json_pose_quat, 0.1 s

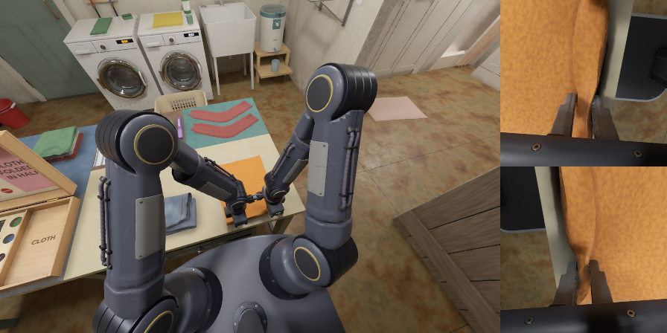R 280 -176 837, 0 0 -100, 100 0 0, 13. L 281 -43 837, 0 0 -100, -100 0 0, 19. Base. Head -16 56. Camera 41 -21 1556, 54 -16 -83, -28 -96 0
{"right": {"position": [0.280, -0.176, 0.837], "rotation": [0.001, 0.706, 0.708, 0.001], "gripper": 0.013}, "left": {"position": [0.281, -0.043, 0.837], "rotation": [0.001, 0.708, -0.706, -0.001], "gripper": 0.019}, "base": [0.000, 0.000, 0.000], "head": [-0.282, 0.971]}

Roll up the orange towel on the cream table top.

{"right": {"gripper": 0.012}, "left": {"position": [0.280, -0.043, 0.837], "gripper": 0.018}}
